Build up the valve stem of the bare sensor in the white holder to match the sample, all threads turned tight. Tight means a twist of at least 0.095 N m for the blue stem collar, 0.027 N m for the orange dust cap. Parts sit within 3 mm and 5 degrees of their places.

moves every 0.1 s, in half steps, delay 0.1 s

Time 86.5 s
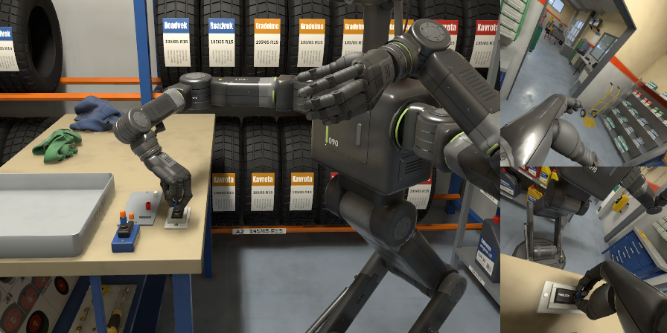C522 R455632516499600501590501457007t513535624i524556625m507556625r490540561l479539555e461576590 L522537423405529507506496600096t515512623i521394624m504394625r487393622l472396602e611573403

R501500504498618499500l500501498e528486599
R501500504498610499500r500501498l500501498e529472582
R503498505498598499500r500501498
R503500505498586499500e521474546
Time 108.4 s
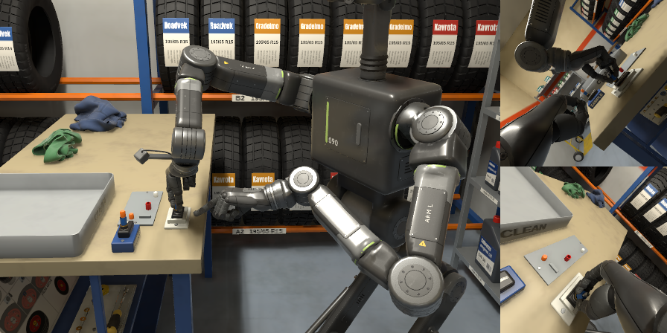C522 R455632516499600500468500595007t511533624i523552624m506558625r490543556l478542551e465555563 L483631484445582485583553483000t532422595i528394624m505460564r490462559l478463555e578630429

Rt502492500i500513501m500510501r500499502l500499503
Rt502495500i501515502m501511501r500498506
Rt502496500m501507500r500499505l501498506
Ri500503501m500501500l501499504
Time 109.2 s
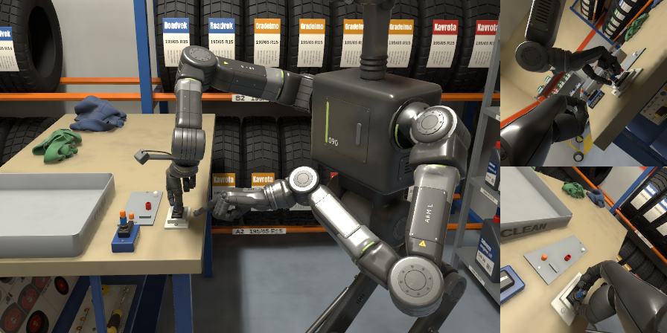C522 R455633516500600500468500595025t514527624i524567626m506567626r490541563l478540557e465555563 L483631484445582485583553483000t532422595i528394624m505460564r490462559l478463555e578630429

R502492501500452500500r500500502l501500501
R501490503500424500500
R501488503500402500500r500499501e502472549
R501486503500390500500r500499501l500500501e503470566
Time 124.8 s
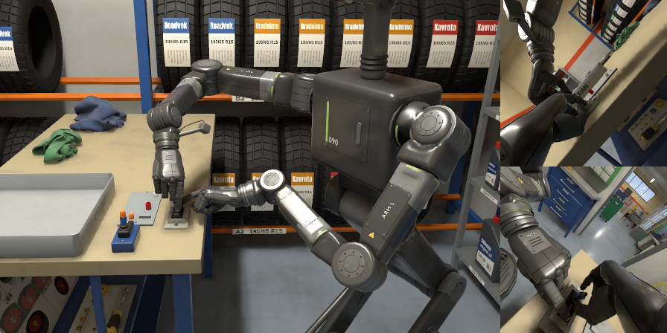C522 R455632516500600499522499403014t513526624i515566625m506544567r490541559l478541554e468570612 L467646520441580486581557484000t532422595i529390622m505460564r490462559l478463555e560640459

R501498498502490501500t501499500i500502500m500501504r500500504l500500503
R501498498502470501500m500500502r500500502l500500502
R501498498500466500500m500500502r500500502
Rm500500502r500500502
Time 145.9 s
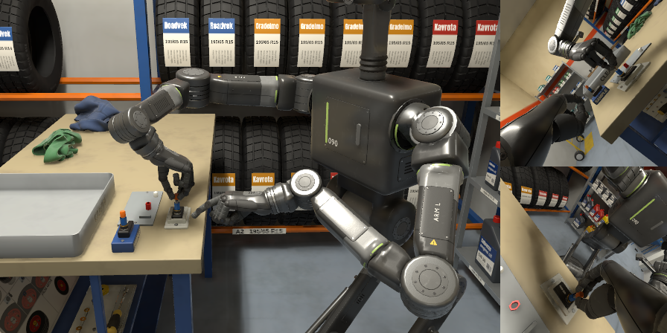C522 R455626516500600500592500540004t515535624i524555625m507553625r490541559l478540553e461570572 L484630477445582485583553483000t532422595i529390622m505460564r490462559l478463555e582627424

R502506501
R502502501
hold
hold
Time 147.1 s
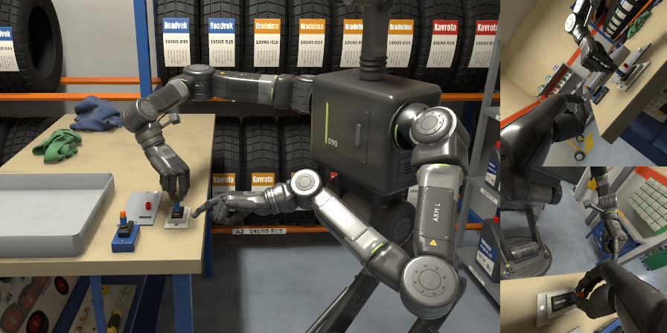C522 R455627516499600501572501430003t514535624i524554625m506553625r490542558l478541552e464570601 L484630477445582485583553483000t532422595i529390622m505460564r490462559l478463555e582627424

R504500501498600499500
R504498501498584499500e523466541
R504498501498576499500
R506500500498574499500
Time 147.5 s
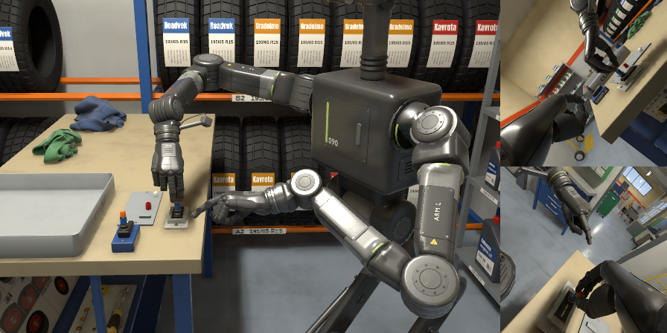C522 R455627516500600501510501401003t514536624i524554626m506553625r490542558l478541552e469565613 L484630477445582485583553483000t532422595i529390622m505460564r490462559l478463555e582627424

R506500500500572500500e505492510
R506500500500570500500e498514499
R502500501500572500500
R502500501500582500500
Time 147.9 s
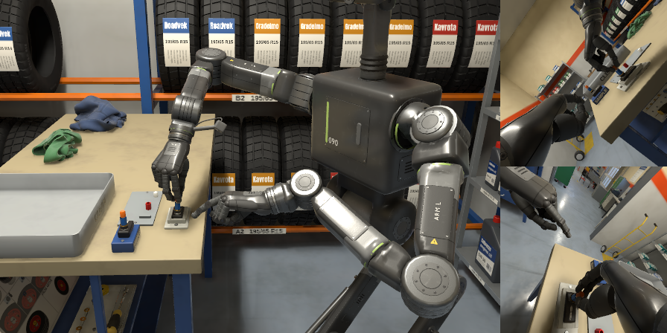C522 R455627516501600500462500408003t514536624i524554625m506553625r490542558l478541552e470563615 L484630477445582485583553483000t532422595i529390622m505460564r490462559l478463555e582627424

R503500499502592501500
R503500497501600503500
R503500497501612503500
R503500497500622500500
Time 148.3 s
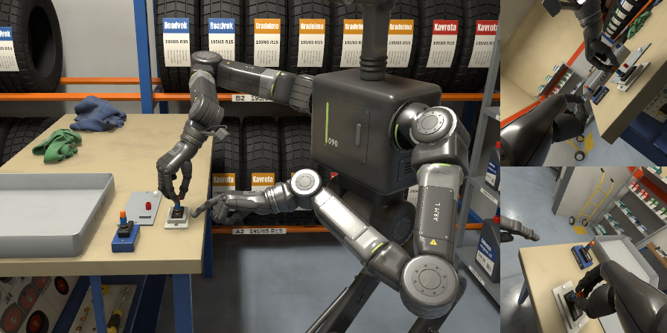C522 R455627516501600500415501447003t515536624i524554626m506553625r490542558l478541552e466563607 L484630477445582485583553483000t532422595i529390622m505460564r490462559l478463555e582627424

R503500497500626500500e477498371
R503500497502626501500e488486375 Le501496498
R505500497504624501500e503454375 Le503494499
R504500499504624499500e518432388
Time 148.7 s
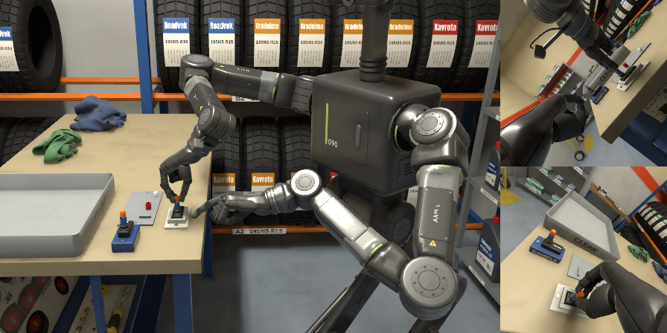C522 R455627516501600499404501529003t515536624i524554626m506553625r490542558l478541552e462562584 L484631477445582485583553483000t532422595i529390622m505460564r490462559l478463555e581627424

R502500501502626501500e523444398
R503498499502610501500t501504499i499496499m500498499e522458427
Rt500501500i500499500m500499500
R502500501500498500500t500499500i500501500m500501500
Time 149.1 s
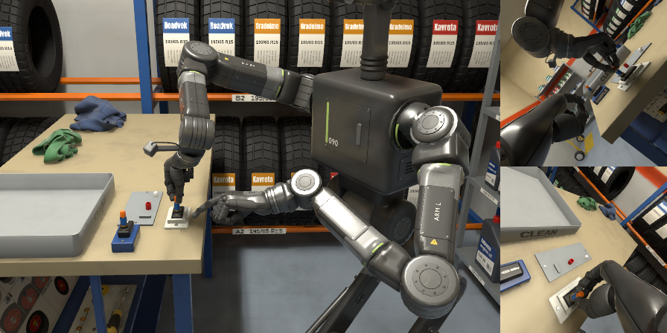C522 R455627516500600500458500591003t515535624i524555626m506553625r490542558l478541552e466551565 L484630477444582485583553483000t532422595i529390622m505460564r490462559l478463555e582626424

R503498503498438499500t500499500i500502500m500501500e503478524
R503498503500398500500t500498500i500502500m500502500
R503496503500378500500t500497500i500502500m500503500
R502496501500376500500t500494500i500508500m500510500r500500502l500500501e499484585
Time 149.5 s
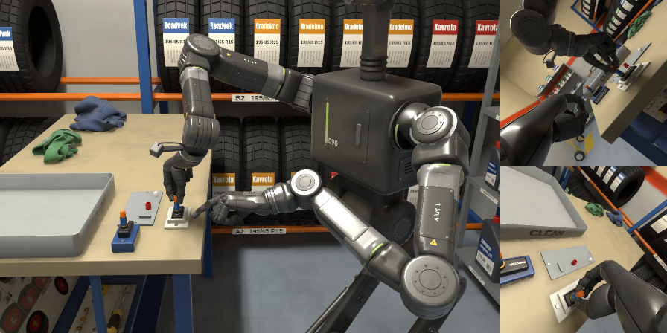C522 R455627516500600500433500574007t515534625i524557626m506554625r490542558l478541552e466547568 L484630477445582485583553483000t532422595i529390622m505460564r490462559l478463555e582627424

R501498503500378500500t500497500i500507499m500508500r500499505l501498503
R502498501500376500500i499504499r500500504l500499503e500516621
R503498503500378500500r500501503l501498503
R501496503498382499500i500499500r500500502l501499503
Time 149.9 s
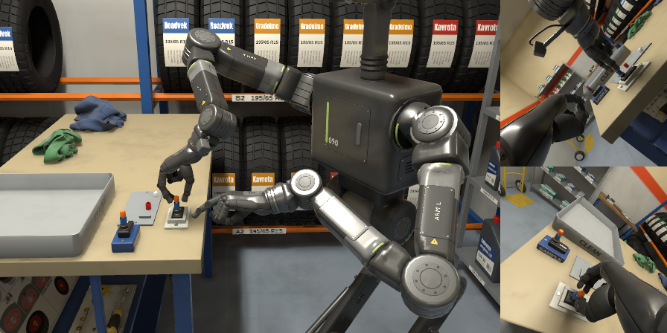C522 R455628516501600501400501496019t514530625i524564625m506563625r490541562l478540555e466546587 L484630477445582485583553483000t532422595i529390622m505460564r490462559l478463555e582626424

R499496502497392501500r500500502l501499503
R499496502497404501500e522516578
R499496502498414499500r500499501l500500502
R500496500499426497500r500499501
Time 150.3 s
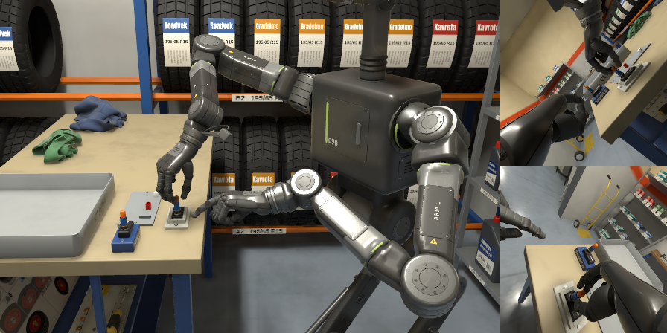C522 R456628517500600501431501428018t514530625i524563625m506563625r490542564l479539558e469552608 L484630477445582485583553483000t532422595i529390622m505460564r490462559l478463555e582626424

R498498499498434499500
R499496497498438499500r500499501e498532518
R498498499498436499500e493554517
R500498500500432500500e488570511
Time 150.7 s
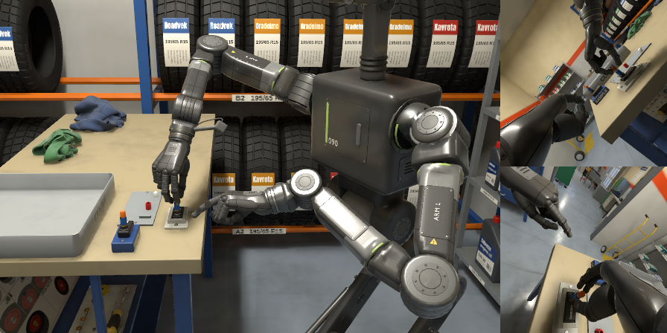C522 R455627516500600501473501404018t514530625i524563625m506563625r490540565l479539560e471554613 L484630477445582485583553483000t532422595i529390622m505460564r490462559l478463555e582626424

R500498500499430502500e486570498 Le500500500
R500498500500426500500e484572485
R500498500500410500500e478564462
R503500499500392500500
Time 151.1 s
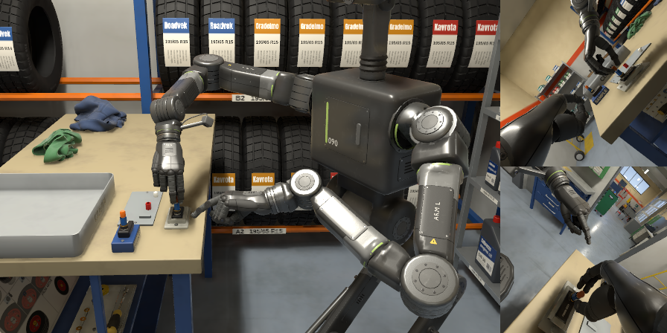C522 R455627517500600500521500402018t514530625i524563625m506563625r490540566l479539560e468568613 L484630477445582485583553483000t532422595i529390622m505460564r490462559l478463555e582626424

R501498496500380500500
R501496496500376500500e471510391
R503498497500376500500
R503498497499376502500t501504500i500498500m500497500e485488385
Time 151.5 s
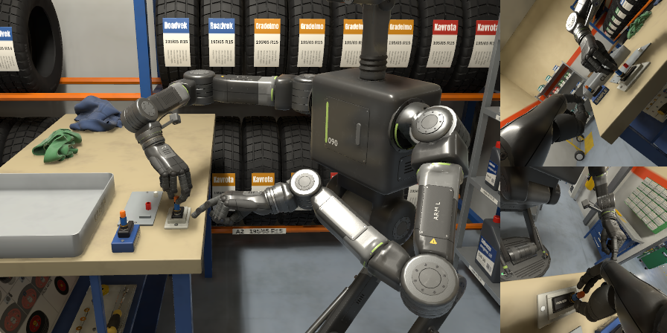C522 R455627517500600500584500446018t514530625i524563625m506563625r490540566l479539560e462575596 L483630477445582485583553483000t532422595i529390622m505460564r490462559l478463555e582626424

R503498499501376503500t501506500i500496500m500495500
R501496498503384503500t500506500i500495500m500495500e500476398
R501496498503424503500t500506500i500495500m500495500
R500496500503466503500t500506500i500495500m500495500
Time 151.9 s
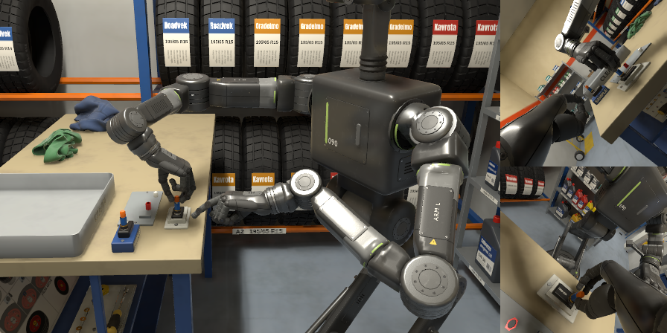C522 R455628516501600499597499526010t515535625i524560625m506559625r490540566l479539560e461573576 L484630477445582485583553483000t532422595i529390622m505460564r490462559l478463555e582626424

Rt500504500i500495500m500495500
Rt500500499i499500500m500497500
Rt500508498i499497499m500498499l500500499
Rt501512496i499496498m500498498r500500497l501500497
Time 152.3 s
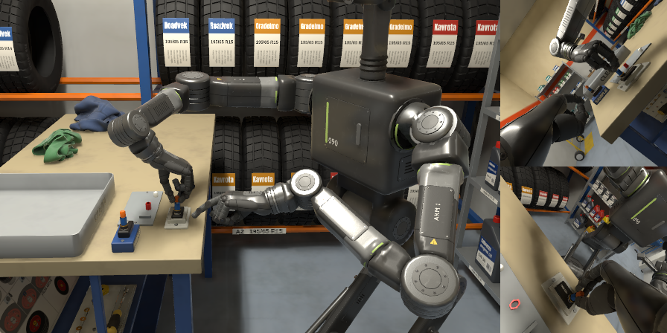C522 R455627516500600500592500540005t515536626i524556626m506554626r490540566l479539560e461572572 L484630477445582485583553483000t532422595i529390622m505460564r490462559l478463555e582626424

hold
R501498503m500496498r500500497l501501497
Ri499495498r500500497l501500497
Rl500500498
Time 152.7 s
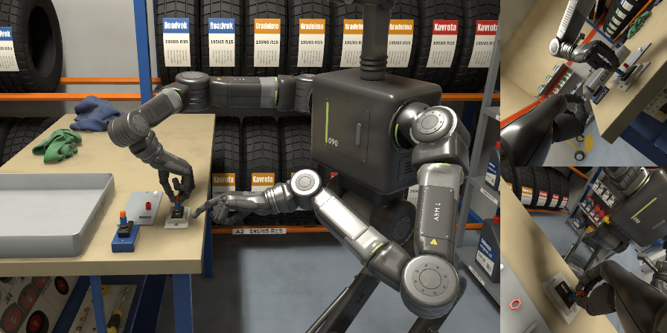C522 R455627516500600500592500540003t515538625i524557626m506555626r490540563l479539557e461572572 L484630477445582485583553483000t532422595i529390622m505460564r490462559l478463555e582626424

Rr500500497l500500498
hold
hold
R501500503498548499500r500501499l500501499e498500535
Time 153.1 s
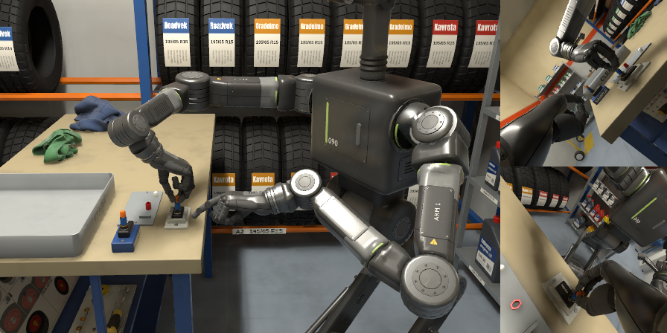C522 R455627516500600500592500540003t515538625i525557625m506555625r490540559l479539554e461572572 L484630477445582485583553483000t532422595i529390622m505460564r490462559l478463555e582626424

R501500503498598499500
R499498504500624500500e501502599
R501498503500626500500r500501499l500501499
R501498503500626500500e517494614
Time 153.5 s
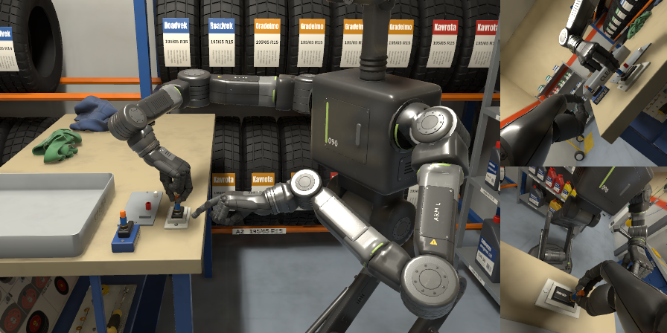C522 R454628516500600501597501477003t515538625i525556625m506555625r490541559l479540553e461572584 L484630477445582485583553483000t532422595i529390622m505460564r490462559l478463555e582626424

R504498501498624499500
R504498501497620501500r499501499
R504498501497614501500e530478585
R504498499498602499500e528462565
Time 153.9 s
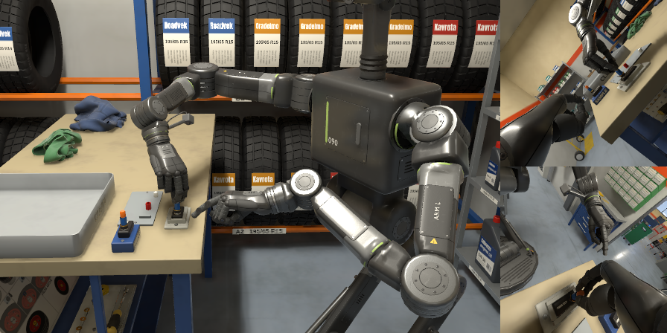C522 R455628517499600501548501412002t515538625i525556625m506555625r490542558l478541552e465571605 L484630477445582485583553483000t532422595i529390622m505460564r490462559l478463555e582626424

R504498499498588499500
R505498497497576501500
R505498497497574501500
R504498499500572500500e504494508
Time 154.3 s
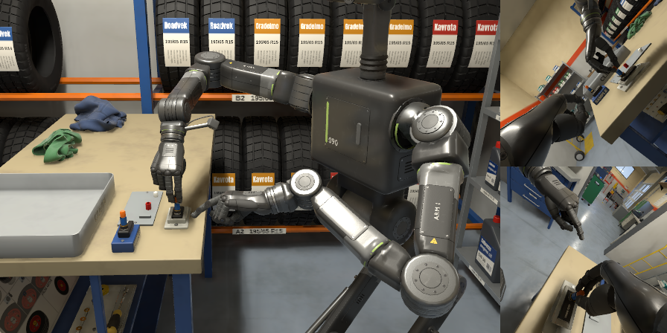C522 R455628517500600500490500401002t515538625i525556625m506555625r490542557l478541552e469564615 L484630477445582485583553483000t532422595i529390622m505460564r490462559l478463555e582626424

R504498499500572500500e498516499 Le498500499
R503498499500572500500
R503498499499580502500
R503498497499590502500
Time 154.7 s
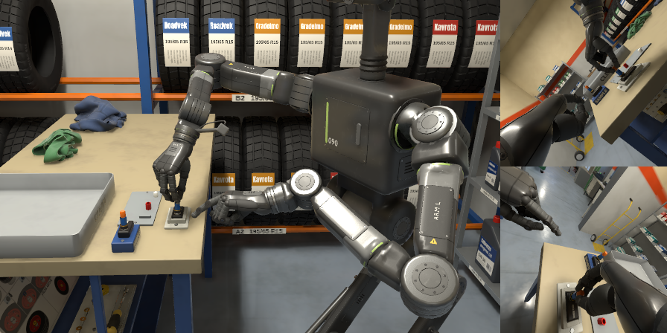C522 R455628517501600500443500418002t515538625i525556625m506555625r490542557l478541552e470565615 L484630477445582485583553483000t532422595i529390622m505460564r490462559l478463555e582626424

R504498495500602500500
R501498496502612501500t502509498m499495498
R501498496502620501500e469494375
R501498496502626501500 Le501502503
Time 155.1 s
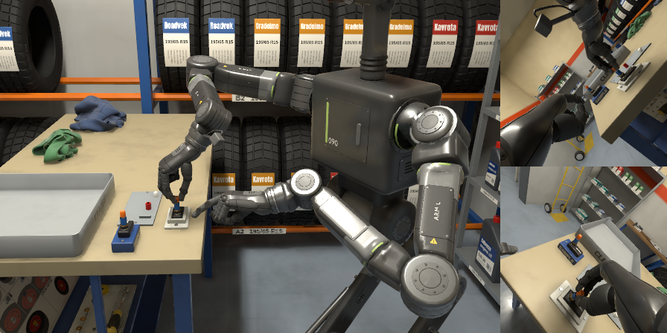C522 R455628517501600499403500477002t515538625i525556625m506555625r490542557l478541552e464565602 L484630477445582485583553483000t532422595i529390622m505460564r490462559l478463555e582626424

R503498497503626499500e490474369
R503498499504624499500e505442376 Le504496501
R502500501504624499500e517434384
R502498501504626501500e524438403
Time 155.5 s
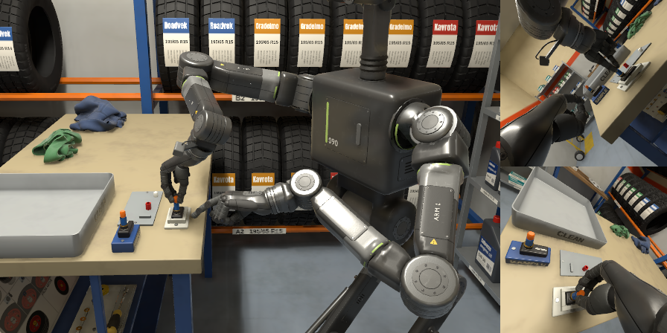C522 R455628516500600499420501560002t515538625i525556625m505554625r490542557l478541552e462560578 L484630477445582485583553483000t532422595i529390622m505460564r490462559l478463555e582627424

R502498501502606501500t501506498i499497499m500498499e523456425
R502498501500554500500t500501500i500499500m500499500
R502496501501490498500t500499500i500501500m500501500
R501496503501432498500t500498500i500501500m500502500e502478526
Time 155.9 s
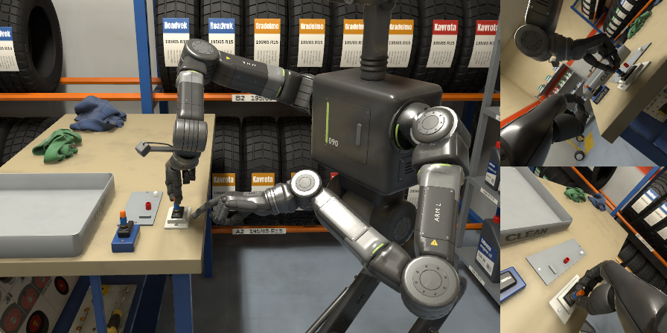C522 R455628516500600500464500593003t515537625i525557626m505554625r490542557l478541552e466550563 L484630477445582485583553483000t532422595i529390622m505460564r490462559l478463555e582627424

R501496503500394500500t500498500i500502500m500503500
R501496503500380500500t500497500i500502500m500503500
R503498503500376500500t500492499i500507500m500508500r500500502l500500502e500482588
R501498503499378502500t500494499i499506500r500499504l501498503
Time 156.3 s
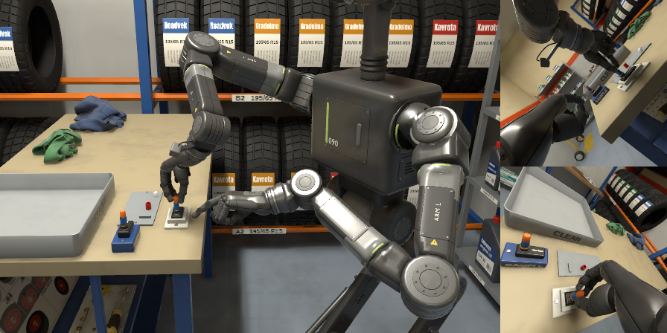C522 R455627516501600500411500546009t515534625i525560625m505557625r490542557l478541552e466547572 L484630477444582485583553483000t532422595i529390622m505460564r490462559l478463555e582627424

R504498501498378499500t500497499i499503500m501504500l501498503e499524623
R503498503498378499500i499499500l500499502
R501496504498384499500r500500502l500500502
R499498504497392501500e523522601
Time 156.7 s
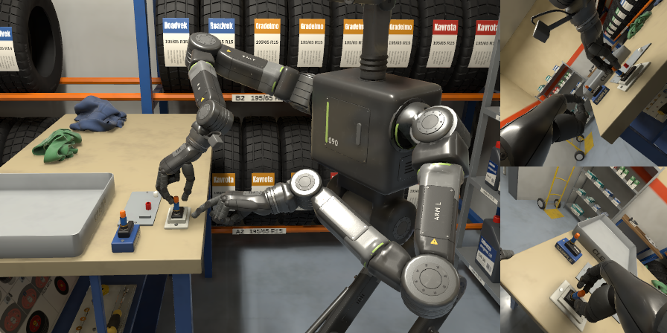C522 R455628516501600501407501464018t515530624i524563625m506563625r490541561l478539556e466549595 L484630477445582485583553483000t532422595i529390622m505460564r490462559l478463555e582626424

R500496500497402501500r500500502l501500502
R500498500498416499500r500500502
R500498500498428499500r500500502l500500502
R498498499498436499500r500500502
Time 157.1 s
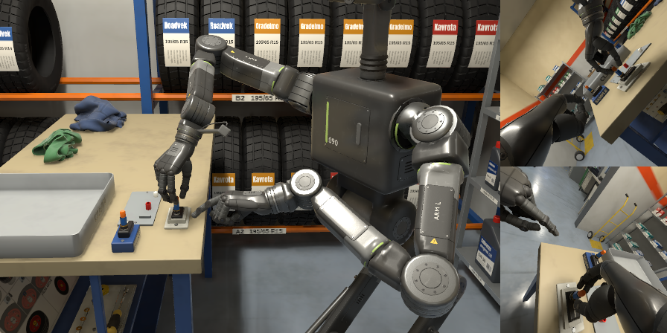C522 R455628517500600501449501414018t515530624i524563625m506563625r490541564l479539558e470552611 L484630477445582485583553483000t532422595i529390622m505460564r490462559l478463555e582626424

R499496497500438500500e498530514
R499496497500436500500r500499501e492554512
R500498500500432500500e487570507
R500498500498428499500e486572498 Le500500500
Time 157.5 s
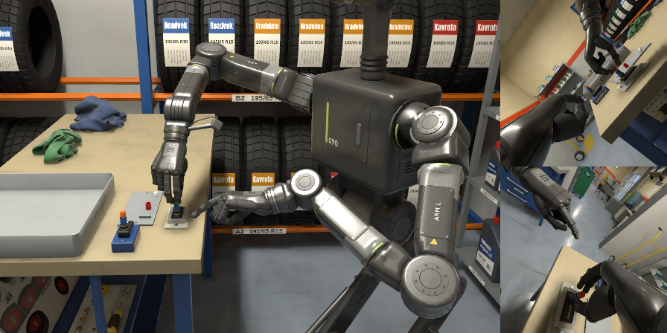C522 R455627516500600501490501400018t515530624i524563625m506563625r490540566l478539559e470558614 L484630477445582485583553483000t532422595i529390622m505460564r490462559l478463555e582627424

R500498500500424500500e484572485
R502500501500408500500
R503500499500392500500
R501496496498380499500
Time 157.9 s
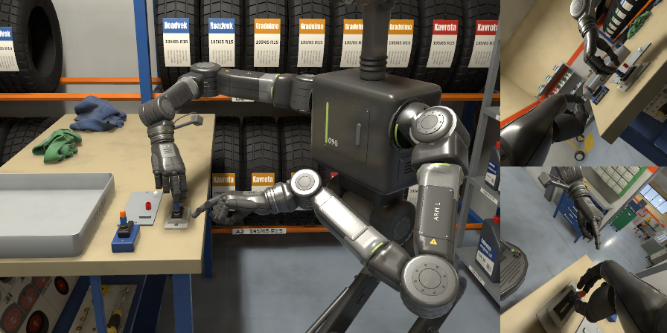C522 R455628517500600500547500412018t515530624i524563625m506563625r490540566l478539559e467571610 L484630477445582485583553483000t532422595i529390622m505460564r490462559l478463555e582627424

R501498496499378502500
R503498497499376502500e479504387
R503498499501376503500t500503500i500496500m500497500e486488383
R503496499501376503500t500504500i500495500m500495500
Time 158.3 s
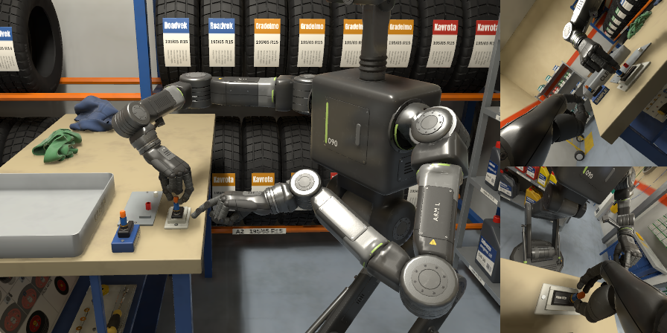C522 R455628516501600499597499477018t515530624i524563625m506563625r490540566l478539559e461575591 L483630477445582485583553483000t532422595i529390622m505460564r490462559l478463555e582627424

R501496498503388503500t500504500i500494500m500495500e502478406
R503498499504428501500t500504500i500494500m500495500
R500496500t500504500i500494500m500495500
Rt500502500i500494500m500495500
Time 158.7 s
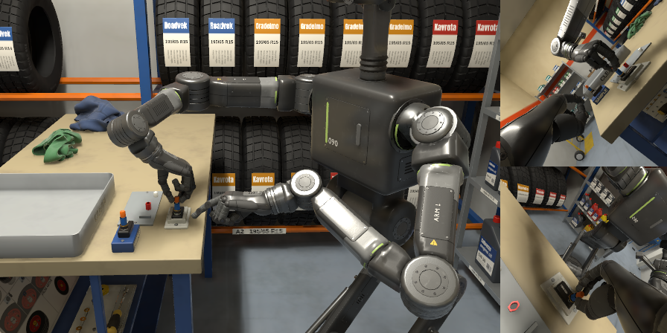C522 R455627516501600500592499539007t515534624i524556626m506556625r490540566l478539559e461572573 L484630477445582485583553483000t532422595i529390622m505460564r490462559l478463555e582627424

Rt500499500i500499499m500495500
Rt500505498i499497498m500499498l501500500
Rt501508498r500500497l501500498
R502498501499534502500i499497499m500500499
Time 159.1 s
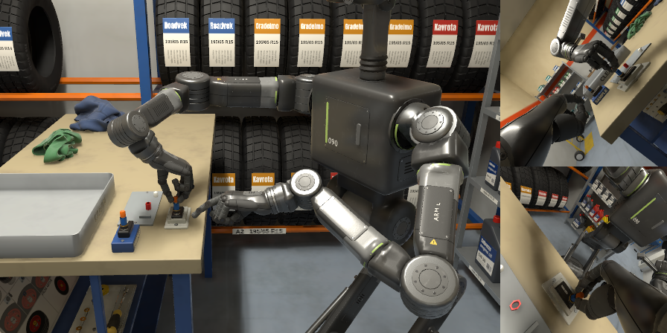C522 R455627516501600500592499540005t515534624i524554625m507554625r490540566l479539559e461572572 L484630477445582485583553483000t532422595i529390622m505460564r490462559l478463555e582627424

R501500503499582502500m500498500r500500497l500500497e498500562
R501500504499614502500i499496499m499497499r500500497
R501498504500624500500i499495499m499496499l500501498e507496607
R501498503498626499500t501507498r500501498l500501498
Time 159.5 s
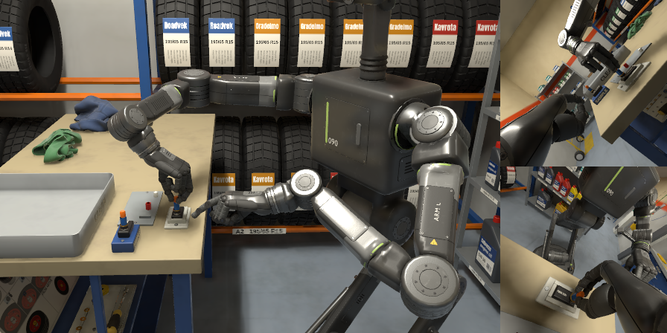C522 R455628516499600501599501484004t515536624i524554626m506555625r490540562l478540556e461572582 L484630477445582485583553483000t532422595i529390622m505460564r490462559l478463555e582626424

R501498503498626499500r500501498l501501498
R503498503498622499500m500497498r500501498l500501498e529492609
R503498503497616501500r500501498
R504498501497604501500r500501498l500500499e529466570
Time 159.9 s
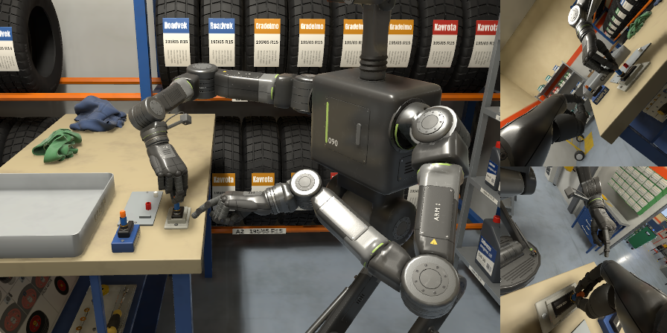C522 R455628516500600501553501415003t515536624i524554626m506554625r490541559l478541553e465571604 L484630477445582485583553483000t532422595i529390622m505460564r490462559l478463555e582627424

R504498501497592501500
R504498501498578499500
R504500499498574499500
R504500499500572500500
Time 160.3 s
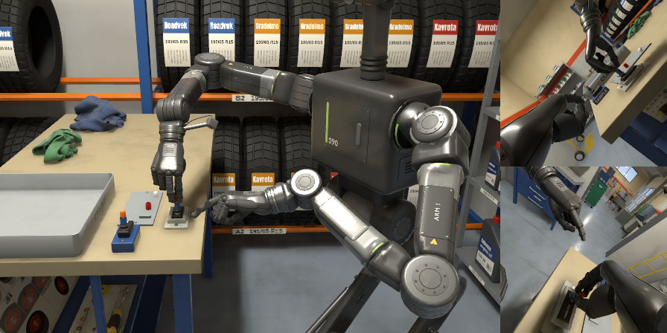C522 R455628517500600500494500400003t515536624i524554626m506555625r490542558l478541553e469565615 L484630477445582485583553483000t532422595i529390622m505460564r490462559l478463555e582627424

R504500501499572502500e500500500
R502498501499572502500
R502498501500578500500
R503500499502588501500i498495498r500501499
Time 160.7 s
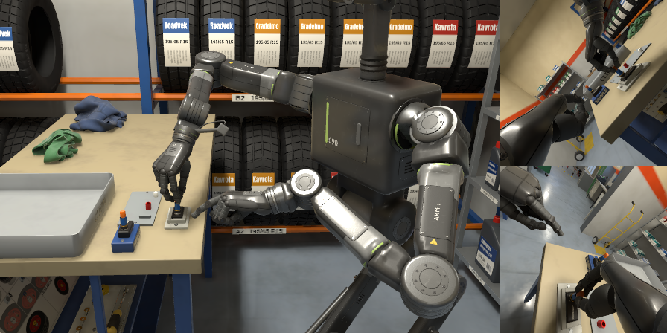C522 R455628517500600500446500416003t515536624i524554626m506554625r490542558l478541553e470564616 L484630477445582485583553483000t532422595i529390622m505460564r490462559l478463555e582627424

R503500499502598501500e473490431
R503500499500608500500
R503498499500620500500e470486386
R503498499502626501500
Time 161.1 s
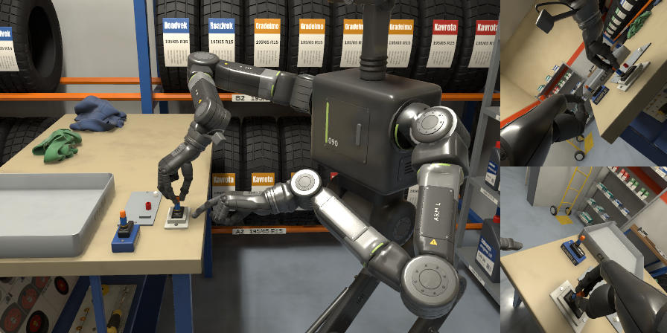C522 R455628516501600499404500470003t515536624i524554626m506554625r490542557l478541552e465563603 L484630477445582485583553483000t532422595i529390622m505460564r490462559l478463555e582627424

R503498497502626501500e485490374
R503500497502626501500e501464375 Le502496501
R503500499503624499500e514440387
R502498501503624499500e522444396
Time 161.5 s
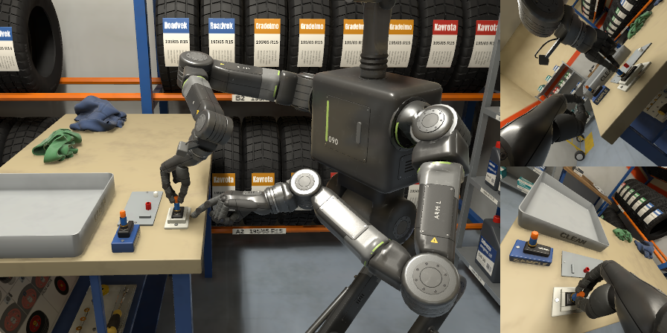C522 R455628516500600499416500554003t515536624i524554626m506554625r490542557l478541552e462560579 L483630477445582485583553483000t532422595i529390622m505460564r490462559l478463555e582626424

R502498501503618499500t501505499i499496499m500498500e520464420
R503498499500572500500t500502500i500499500m500499500
R502498501500510500500t500499500i500501500m500501500e505490491
R501496503500446500500e502480520
